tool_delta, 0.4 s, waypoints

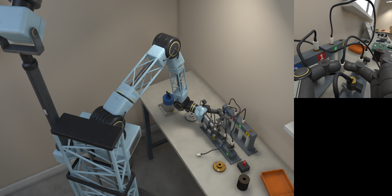R 352 1381 1183, 82 10 -56, -57 0 -82, 5, tips 0 -17 157, 30 103 174, 0 11 160, -30 94 177. Base. Camera 1523, -5 70 72, 100 7 0

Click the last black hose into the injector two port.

R495500501500500500495t500517490i500505497m500473482 B500500500
